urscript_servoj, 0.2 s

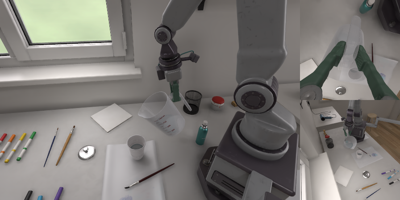R joints -3 13 134 -15 42 -29, 266 -25 232, -14 -18 -97, -69 72 -3, 16. Camera 53 392 560, 49 -63 -61, -79 -61 0
servoj([-0.0458, 0.2349, 2.3415, -0.2582, 0.7325, -0.5122])
rq_move(215)

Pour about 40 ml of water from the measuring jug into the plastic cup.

servoj([-0.1294, 0.2243, 2.3644, -0.2914, 0.7476, -0.5253])
rq_move(254)
